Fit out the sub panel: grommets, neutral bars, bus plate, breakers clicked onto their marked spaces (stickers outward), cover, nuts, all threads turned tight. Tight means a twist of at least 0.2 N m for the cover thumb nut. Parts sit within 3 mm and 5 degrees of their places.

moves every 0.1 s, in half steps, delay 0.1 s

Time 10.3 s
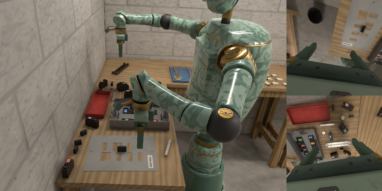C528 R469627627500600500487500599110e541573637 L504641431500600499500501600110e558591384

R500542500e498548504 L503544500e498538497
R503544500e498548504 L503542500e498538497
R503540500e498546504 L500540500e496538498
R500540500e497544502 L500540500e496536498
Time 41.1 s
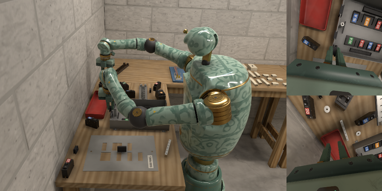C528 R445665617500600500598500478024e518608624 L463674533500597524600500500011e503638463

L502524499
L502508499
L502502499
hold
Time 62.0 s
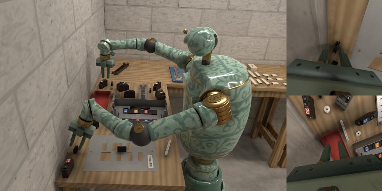C528 R445665617500600500598500478024e518608624 L428694475466592483594532485034e505644442

hold
hold
hold
L502502499
L502504499
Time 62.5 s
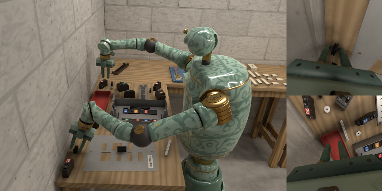C528 R445665617500600500598500478024e518608624 L428696475465592483593532485034e506646442

hold
L500500500
hold
hold
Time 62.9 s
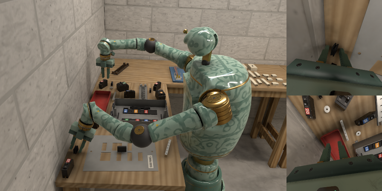C528 R445665617500600500598500478024e518608624 L428697474465592483593532485034e506646442

L502498499500500500466
hold
hold
hold
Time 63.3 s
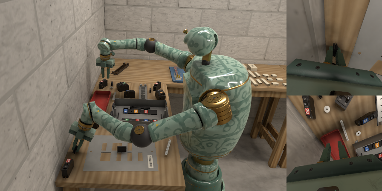C528 R445665617500600500598500478024e518608624 L428697474465592483593532485011e506646442

L500496500
L504476499
L508450501
L513432500
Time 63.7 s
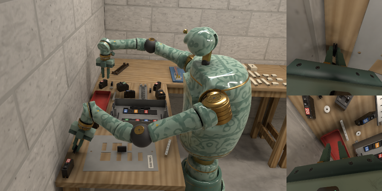C528 R445665617500600500598500478024e518608624 L428695474465592483593532485011e506646442

L517424502499500498500
L523430500498500497500
L533442500496500495500
L557444502497500492500
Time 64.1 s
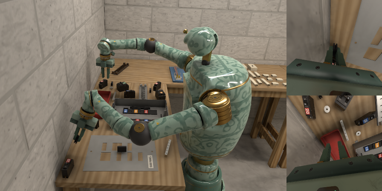C528 R445665617500600500598500478024e518608624 L431680475466592483594532485011e505640438

L585442502494500489500
L607456501492500486500
L622478501492500483500
L628494502492500483500
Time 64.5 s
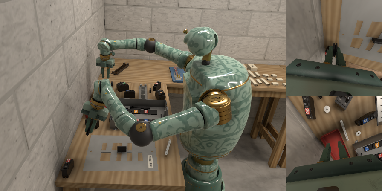C528 R445665617500600500598500478024e518608624 L448669475471593479595526483011e506635430

L631500500491500482500
L631500500491500482500
L631500500491500482500
L631502500492500483500
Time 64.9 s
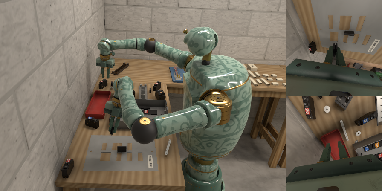C528 R445665617500600500598500478024e518608624 L476668475480594474597515481011e508623421

L630502501492500483500e501456502
L614504500491500485500e496470511
L594508501493500488500
L561522501495500491500
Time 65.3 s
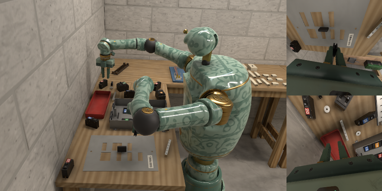C528 R446665617500600500598500478024e518608624 L502668475489594468598504479011e508614421

L534532501
L516524501
hold
hold
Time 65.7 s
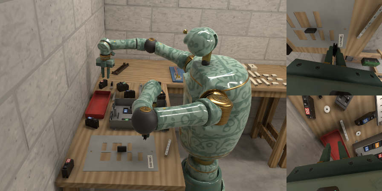C528 R445665617500600500598500478024e518608624 L511673475493594466598500479011e507615423

hold
B499499501
B498495502
B495488505
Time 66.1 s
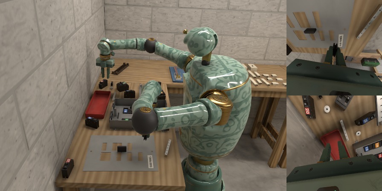C528 R445665617500600500598500478024e518608624 L511673475493594466598500479011e507615423

B493482507
B491476509
B488471511
B486467514
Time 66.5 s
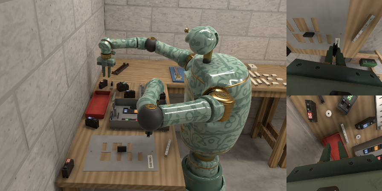C528 R446665622500600500598500481024e518608629 L515673482494594466598500481011e512615428

B485463515
B484459516
B483457517
L501500502 B482455518
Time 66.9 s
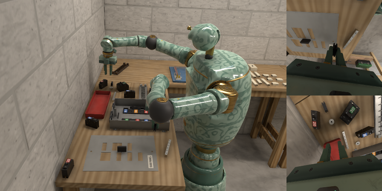C528 R448665632500600500599500485024e520608642 L524673495495594466599500486011e522615441

B481453519
B482453519
B482454518
B482456518
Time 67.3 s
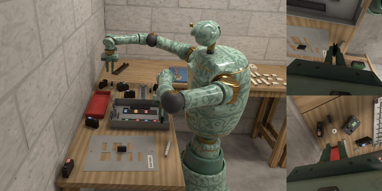C528 R450665644500600500600500491024e520608658 L533673512497594466600500492011e534615457

B483459517
B485461515
B486465514
B487469513
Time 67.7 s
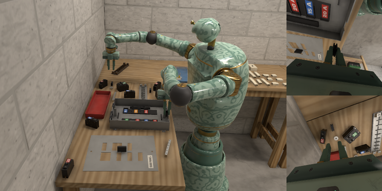C528 R450665655500600500600500496024e520608672 L540673527499594465600500497011e544615473

B489474510
B492480508
B494485506
B497491504
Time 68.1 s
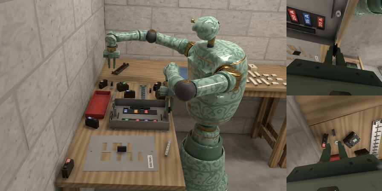C528 R450665661500600499600500499024e520608681 L544673536500594465600500500011e550615483

hold
hold
L501506494
L501512494
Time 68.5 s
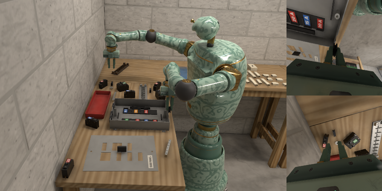C528 R450665661500600500600500499024e519608683 L544674536500594466600500500011e551615485

L500520497
L500526500
L500520500502500499500
L500510500
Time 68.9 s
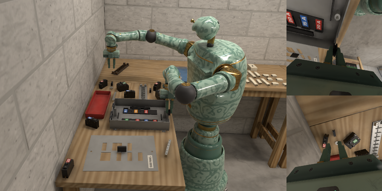C528 R450665662500600500600500499024e519608683 L544678536500594465600500500011e552619484

L503506500
hold
L500500500
hold
hold
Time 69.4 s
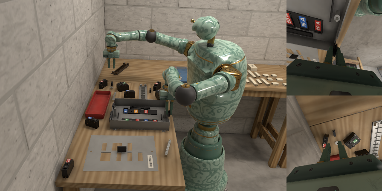C528 R450665662500600500600500499024e519608683 L544680536501594466600499500011e552621484

hold
L501500502
L504504505
L503508508500502500500
L503508508
L503508508
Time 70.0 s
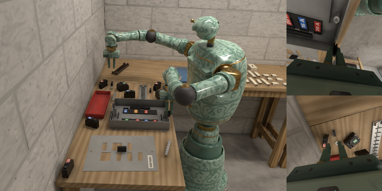C528 R450665662500600500600500499024e519608683 L544681537501594466600499500011e551622484

L503508508
L502508506501500502500
L502508506
L502508506
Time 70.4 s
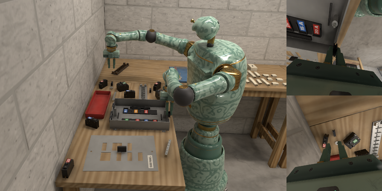C528 R450665662500600500600500499024e519608683 L545683538500594466600500499011e550623486

L501508507
L501510504504500499500
L500512503510500500500
L501512502513500500500e523538474
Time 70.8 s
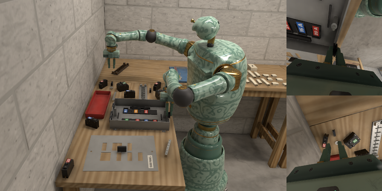C528 R450665661500600500600500500024e519608683 L545684539500594467600500499011e550625486

L501512502513500500500
L501512502512500499500
L501512502510500500500
L501512502508500501500
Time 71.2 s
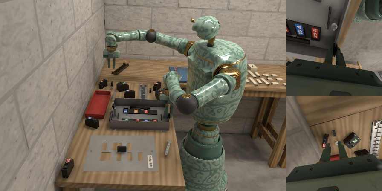C528 R450665661500600500600500499024e519608683 L545687539500597475600499499011e555632481

L501512502506500501500
L501510502503500500500
L500510500
hold
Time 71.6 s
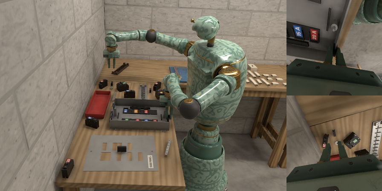C528 R450665662500600500600500499024e519608683 L545689539500598480600500500011e558636479

hold
hold
L500500500
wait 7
R500524500 L501500502500500500513
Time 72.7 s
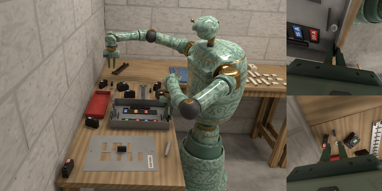C528 R450665662500600500600500499024e519608683 L545690539500598480600500499011e558636479

R497550500 L501502502
R497558500
R500554500501498502500 L500496500
R503536500 L502476499
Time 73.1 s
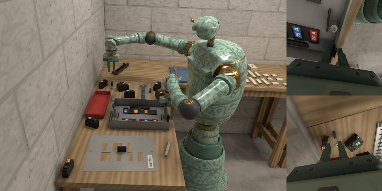C528 R450674662500600500600500499024e519613683 L545690539500598480600499500024e558636479

R501516502500500500500 L502454499
R500504500 L501430494
L500412487502502499500
R502500499 L499408466504506499500e530436464
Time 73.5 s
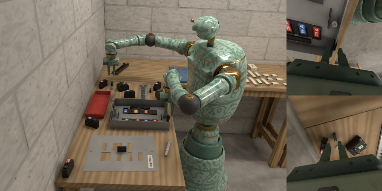C528 R450679662500600500600500500024e518615683 L545681538500598480600500499024e557628479

L498414441506508501500e557452446
L496438420509510498500e580482433
L493462402512514499500e599510431
L492482392512516499500e608526437
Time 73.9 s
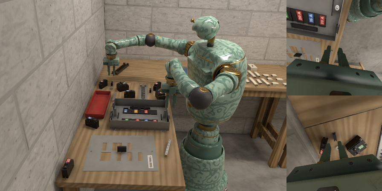C528 R450679661500600500600500500024e518615683 L544663527499599485600500493024e568617468

L494496388510516500500e606530451
L494502388510514500500
L494502391509514498500
L495502405509514498500
